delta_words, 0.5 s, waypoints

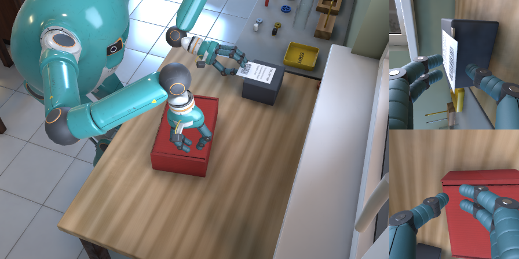R -3 860 642, 17 99 -3, -96 17 20, 14, tips 0 -16 145, 12 15 147, -12 15 147. L 150 924 1011, 90 25 -36, -23 97 10, 30, tips 0 24 145, 12 -22 147, -12 -23 147. Base. Camera 1000, 0 78 63, 100 0 0

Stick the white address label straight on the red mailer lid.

R open 1t500500500i500500500m500500500 L right 0 tipaway 0 close 11t500495500i500505500m500505500 B500500500
